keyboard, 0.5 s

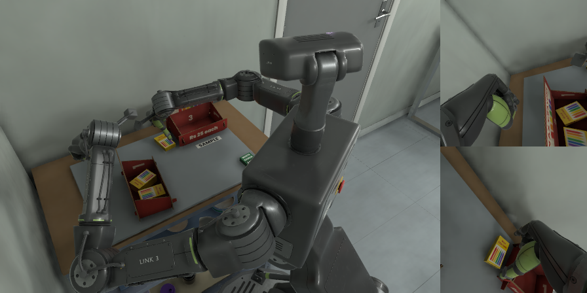R -223 814 991, 19 97 17, -65 0 76, 61, tips 15 -6 124, 15 96 127, 6 43 74, -10 40 66, -21 39 60. L -351 675 696, -4 98 18, 81 14 -57, 0, tips 21 -44 80, 17 -47 124, 6 -44 74, -10 -40 66, -22 -38 60. Base. Camera 902, 0 67 74, 100 0 0

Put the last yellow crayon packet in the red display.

R> d2 f19 w3
